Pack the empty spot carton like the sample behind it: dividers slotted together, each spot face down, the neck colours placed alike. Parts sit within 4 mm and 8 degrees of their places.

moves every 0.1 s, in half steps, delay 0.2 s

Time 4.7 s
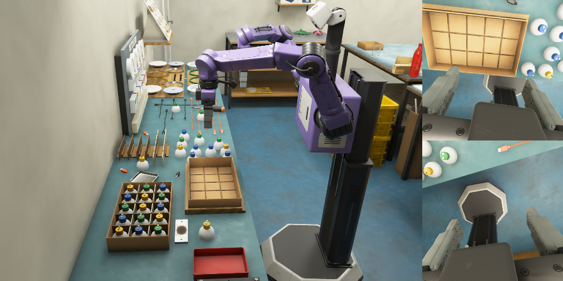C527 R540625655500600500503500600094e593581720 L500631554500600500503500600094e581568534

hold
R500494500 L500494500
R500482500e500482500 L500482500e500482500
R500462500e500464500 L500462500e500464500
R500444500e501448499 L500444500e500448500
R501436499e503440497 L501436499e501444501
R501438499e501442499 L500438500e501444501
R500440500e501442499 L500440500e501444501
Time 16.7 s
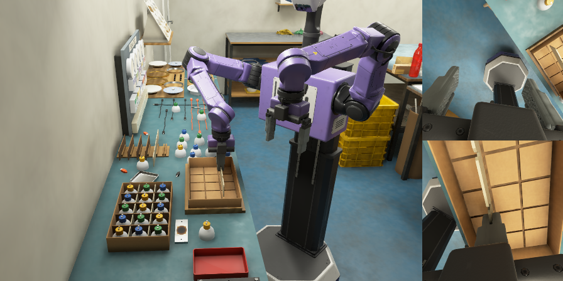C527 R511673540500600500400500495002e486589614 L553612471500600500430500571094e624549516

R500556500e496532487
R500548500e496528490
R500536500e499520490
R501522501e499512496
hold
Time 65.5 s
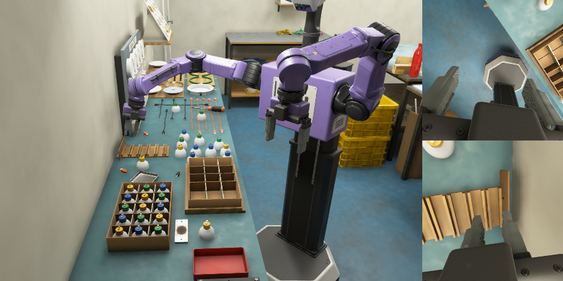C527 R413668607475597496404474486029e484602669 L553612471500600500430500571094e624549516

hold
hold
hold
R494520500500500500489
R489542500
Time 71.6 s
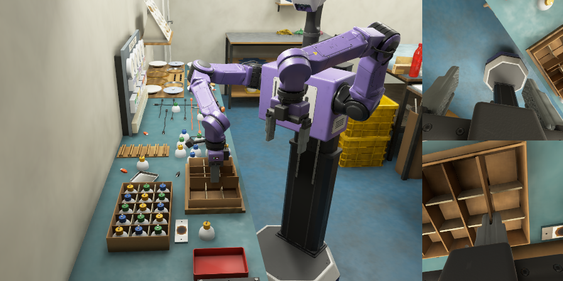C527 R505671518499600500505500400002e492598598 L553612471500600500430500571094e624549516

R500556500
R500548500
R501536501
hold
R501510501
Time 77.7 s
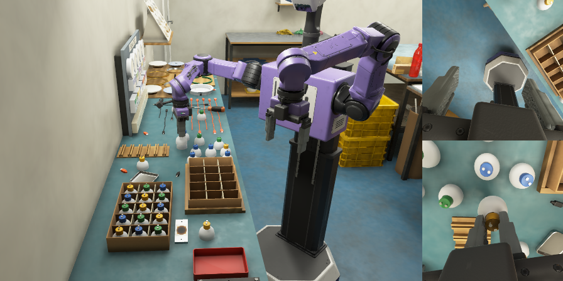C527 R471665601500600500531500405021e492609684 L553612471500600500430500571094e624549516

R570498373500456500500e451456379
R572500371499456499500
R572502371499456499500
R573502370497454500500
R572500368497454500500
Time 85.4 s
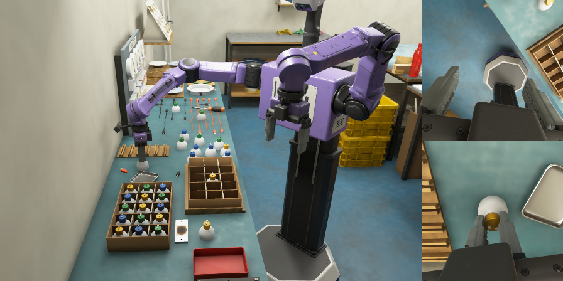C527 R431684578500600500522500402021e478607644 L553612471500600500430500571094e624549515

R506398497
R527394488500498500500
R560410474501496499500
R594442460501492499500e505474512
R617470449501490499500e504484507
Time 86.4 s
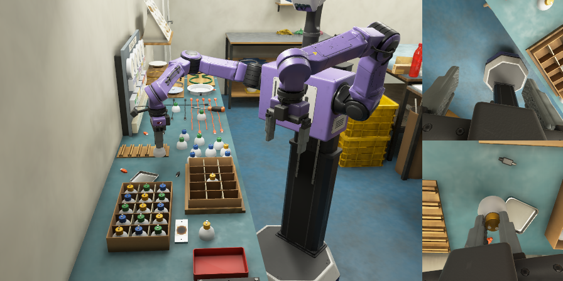C527 R453663568499600500528500404021e479598648 L553612471500600500430500571094e624549515

R631510444500490497500e500490453
R618518451499490499500e501496450
R601520459500490500500e502496452
R572518472
R542512483
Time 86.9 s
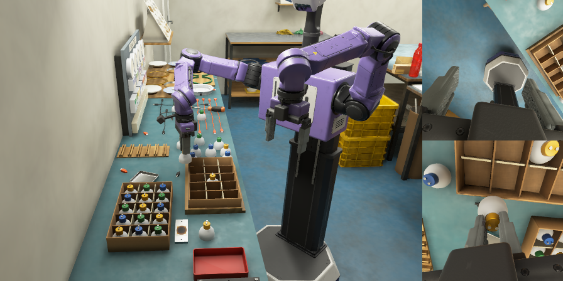C527 R480664557500600500535500406021e479595640 L553612471500600500430500571094e624549516

hold
hold
hold
hold
R500514500
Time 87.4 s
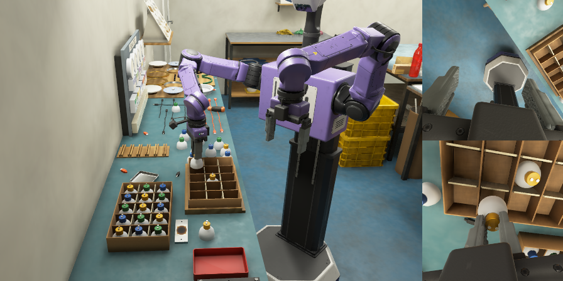C527 R489667553499600500538501407021e480594635 L553612471500600500430500571094e624549516

R500528500
R500538500
R500542500
R500546500
R501552501
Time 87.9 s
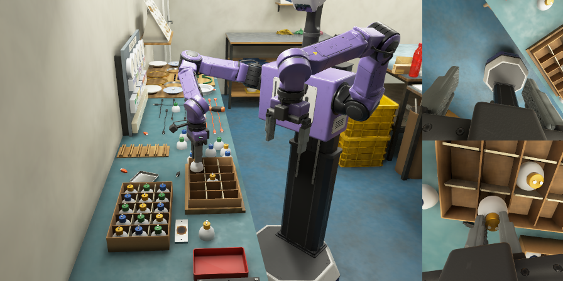C527 R489671553500600500538501407021e479596634 L553612471500600500430500571094e624549516

R500548500
R500540500
R500526500
hold
hold
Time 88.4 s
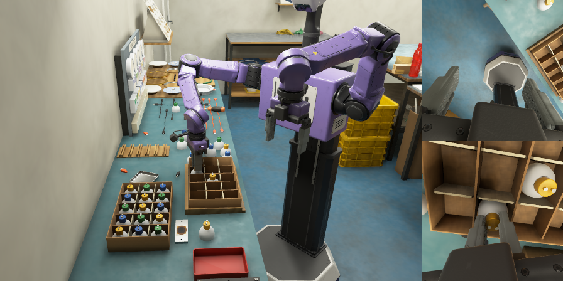C527 R489680553500600500538501407021e479599632 L553612471500600500430500571094e624549516

hold
R501500501500500500510
R501500501500500500506
R500496500
R500474500e500496506
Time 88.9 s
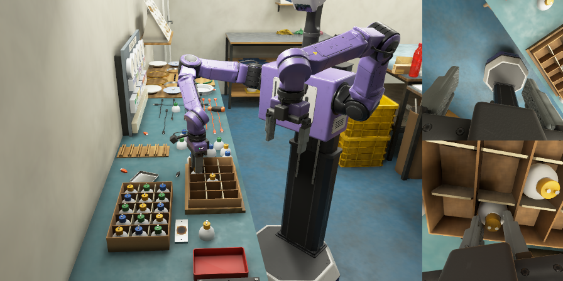C527 R489681553499600500538500407029e479600632 L553612471500600500430500571094e624549516

R498450504e501486516
R492430529
R482426563
R473444598
R467468623
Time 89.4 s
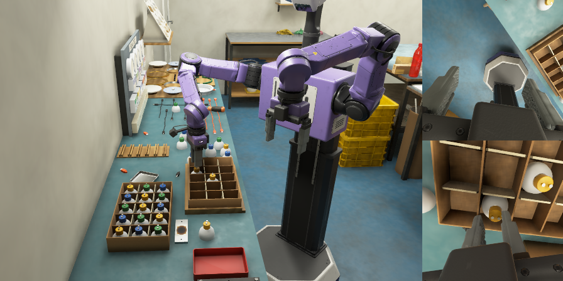C527 R488675554499600500538500407027e479598635 L553613471500600500430500571094e624549516

R462488639
R462498644e531546648
R462502644
R462502644501500499500
R462502647
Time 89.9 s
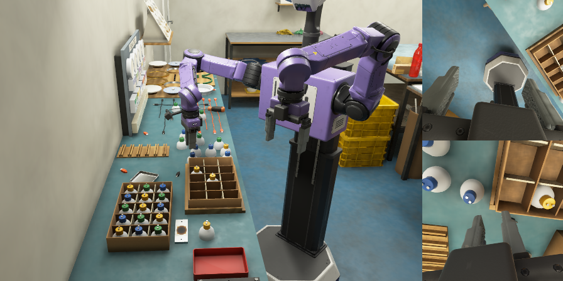C527 R481668580499600499538500407027e482599660 L553612471500600500430500571094e624549515

R462502647
R462502644
R463504640
R467504623
R473502601
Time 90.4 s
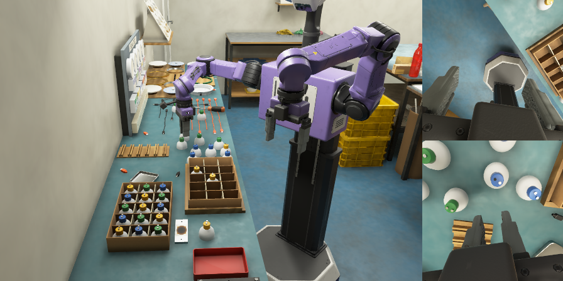C527 R474668606500600499538499407027e496612688 L553612471500600500430500571094e624549515

R482502566
hold
hold
R498500504
hold
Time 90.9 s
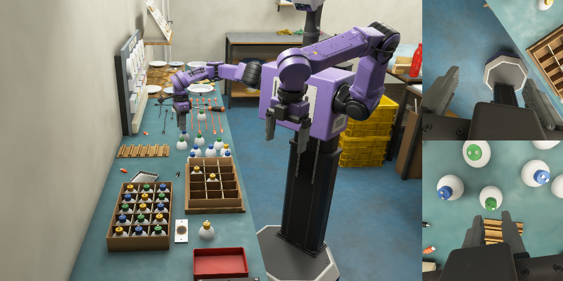C527 R469668625500600499538499407027e509621698 L553612471500600500430500571094e624549515

hold
R501518501500500500513
R501538501
R501558501
R501570501
R500568500
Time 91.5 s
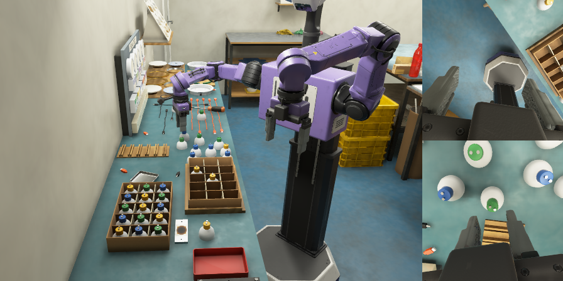C527 R469670625500600500538500407040e509621699 L553612471500600500430500571094e624549515

R500558500
R500536500
hold
hold
hold
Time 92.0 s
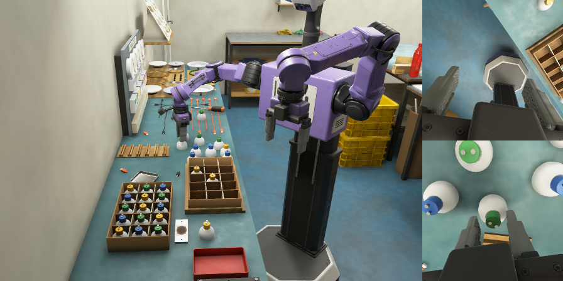C527 R469683625500600500538500407040e509621699 L553612471500600500430500571094e624549515

hold
R500500500500500500477
hold
hold
hold
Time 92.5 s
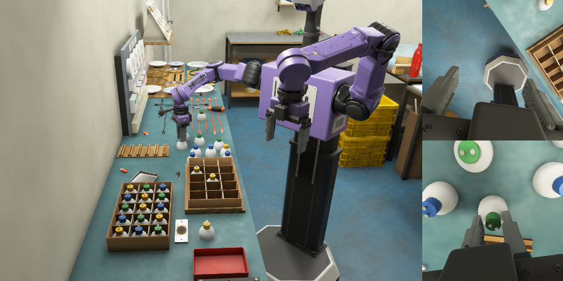C527 R469684625500600500538500407021e509622699 L553612471500600500430500571094e624549515

R500488500500498500500
R500466500500494500500
R501434499500490500500
R502404496500484500500
R509396475500480500500
R521410443500478500500
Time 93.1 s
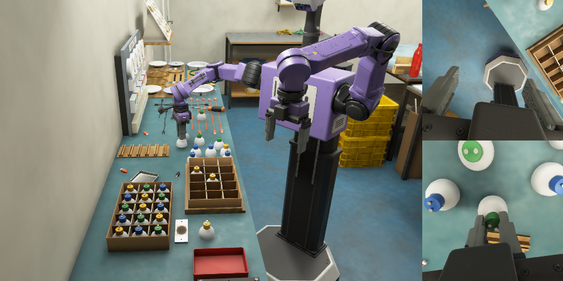C527 R469679625500600500540500408021e509622699 L553612471500600500430500571094e624549515

R531438409501476499500
R539466385501476499500
R543486373500478500500
R545496369499478499500
R546500367497480500500
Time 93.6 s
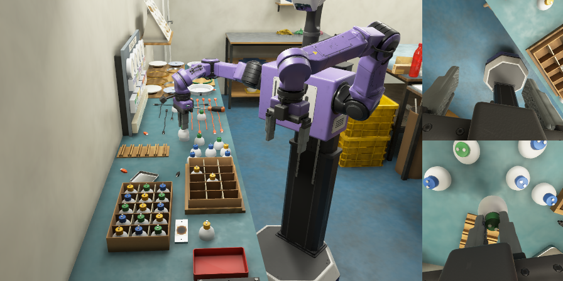C527 R472664616500600500552500415021e500615692 L553612471500600500430500571094e624549516

R546502367497480500500
R546506367497480500500
R545512369499480499500
R542516380499480499500e464468378
R535520400497484500500e476482394
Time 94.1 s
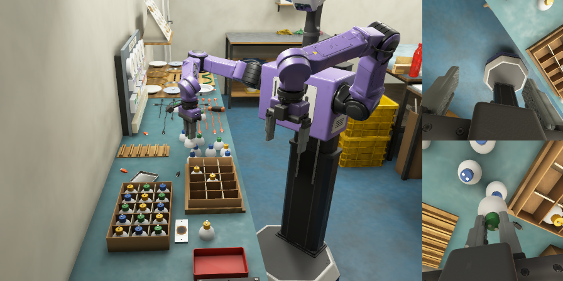C527 R481663587500600501565500424021e485602670 L553612471500600500430500571094e624549516

R527518429497488500500e485498427
R514512460e492502459
Re496502481
hold
hold
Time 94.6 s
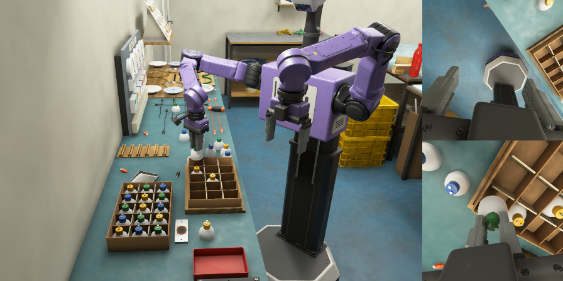C527 R488666568500600500573500431021e480597651 L553612471500600500430500571094e624549516

R500500500
R500502500
R499514501
R497528503
R497538503
R499542501
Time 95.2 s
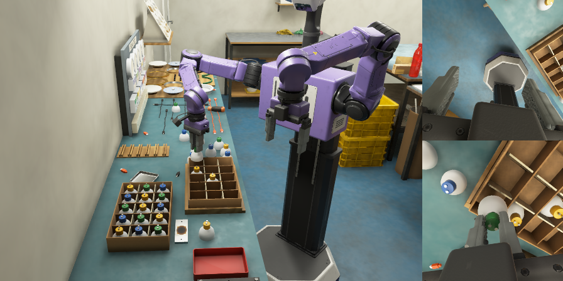C527 R488667568500600500573500432021e479597650 L553612471500600500430500571094e624549515

R500548500
R501552499
R501550499
R501540499
R500526500
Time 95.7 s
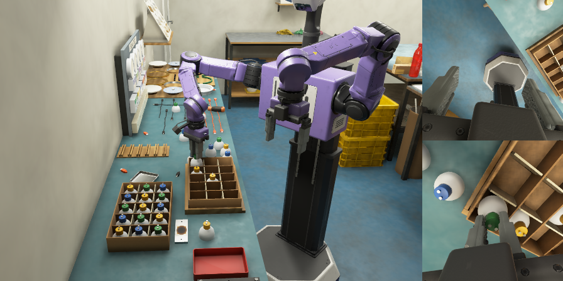C527 R488675568500600500573500432021e479600649 L553612471500600500430500571094e624549515

hold
R501504501
hold
hold
hold
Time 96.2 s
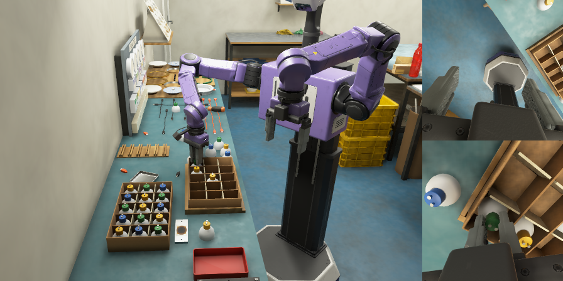C527 R488681568500600500573500432021e478602648 L553612471500600500430500571094e624549515

R500500500500500500510
R500500500500500500506
hold
hold
R500488500
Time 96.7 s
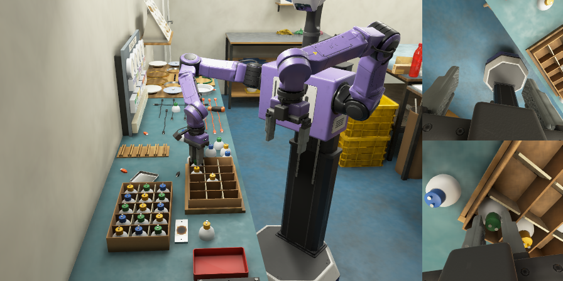C527 R488681568500600500573500432027e479602648 L553612471500600500430500571094e624549515

R500466500
R497440514500504500500e506484527
R489424538500510500500e512482554
R479430571500518500500e519496586
R470454601500526500500
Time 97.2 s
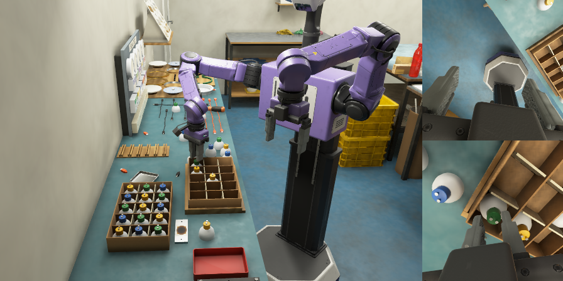C527 R488676569500600500572500431027e479601649 L553613471500600500430500571094e624549515

R464478623500530500500
R461494634501534499500
R461498637503534500500
R461500637503534500500
R461502637503534500500
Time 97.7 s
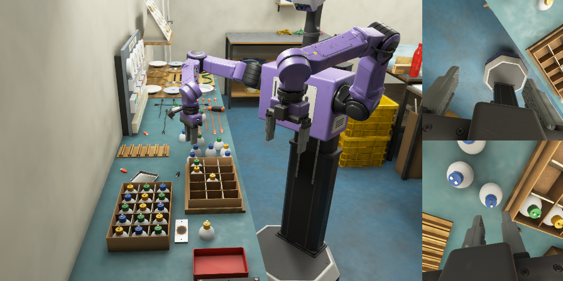C527 R481668590500600499558499419027e485603671 L553612471500600500430500571094e624549515

R461502637501536499500
R462502639501536499500
R466502640503536500500
R472502640503536500500e604554565
R480502641503536500500e608546558
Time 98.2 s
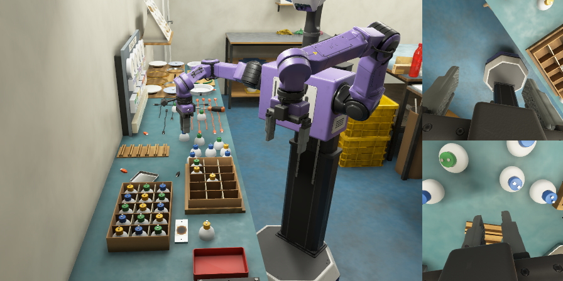C527 R473668617500600499537499407027e502617694 L553612471500600500430500571094e624549515

R490504631503532500500e601534548
R497504612503528500500e586528535
R502504582503520500500e564518522
R501502548
hold
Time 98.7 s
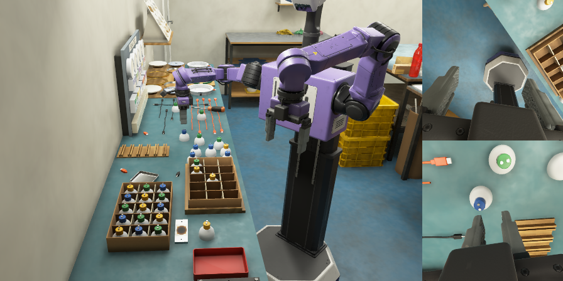C527 R470668643500600499516499401027e523627705 L553612471500600500430500571094e624549515

hold
hold
hold
R500516500500500500513
R500536500
R500558500
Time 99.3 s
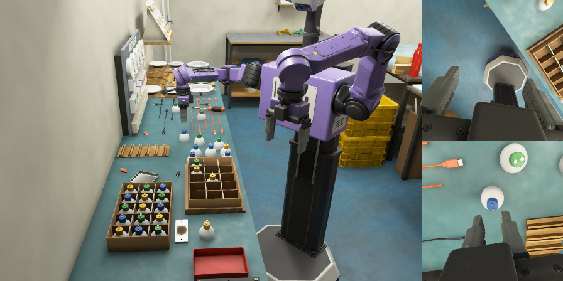C527 R470669647500600500512500401027e527628707 L553612471500600500430500571094e624549515

R500570500
R501568501
R501558501
R501536501
R501518499
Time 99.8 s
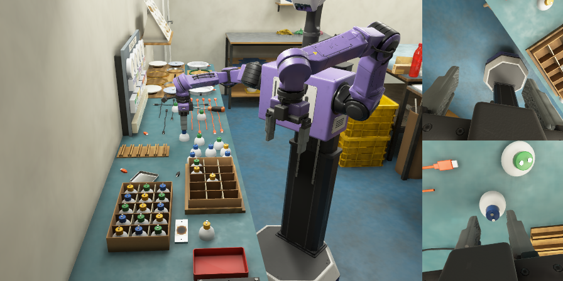C527 R470678647500600500512500401040e529631706 L553612471500600500430500571094e624549515

hold
hold
R500500500
hold
R500500500500500500477
hold
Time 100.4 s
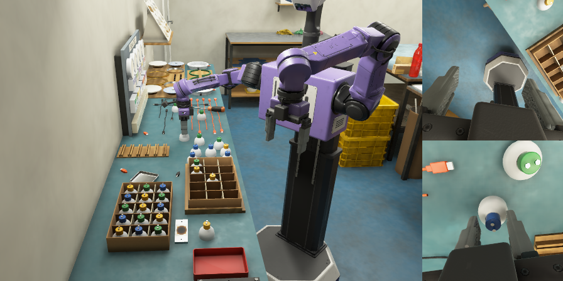C527 R470684647500600500512500401040e530632706 L553612471500600500430500571094e624549515

hold
hold
R500486500
R500464500
R500432500e491486502
R500402497
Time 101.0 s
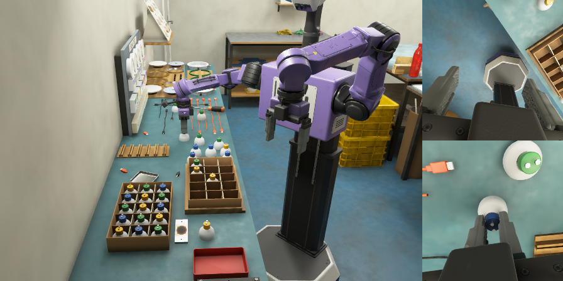C527 R470683647500600500512500401021e529632706 L553612471500600500430500571094e624549515

R499396484500506500500
R497412459500518500500
R497440432500530500500
R499468408500540500500
R506488397500544500500
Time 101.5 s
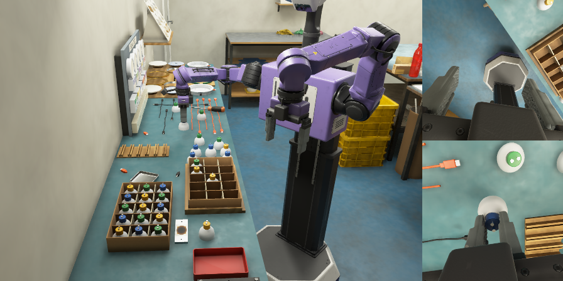C527 R470667645500600500509500400021e525627706 L553612471500600500430500571094e624549516

R514496392500548500500
R520500392500548500500
R523500392500548500500
R524500391497548500500
R524500391497550500500
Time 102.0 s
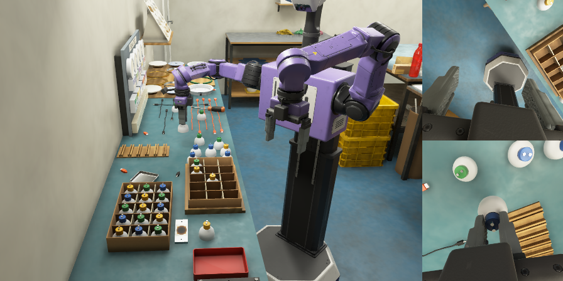C527 R471663625500600501479501402021e509617699 L553612471500600500430500571094e624549516

R524500391497550500500
R524500391500550500500
R524498391500548500500
R524498391500548500500
R524500391499548501500
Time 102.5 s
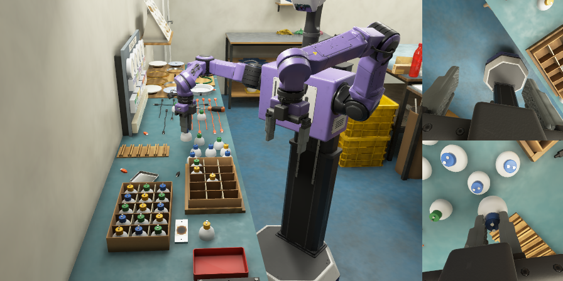C527 R476663603500600500447500415021e493610685 L553612471500600500430500571094e624549516

R524500391499550501500
R521500390499550501500
R521498390497550500500
R521498390497548500500
R523498389499548501500e483474390
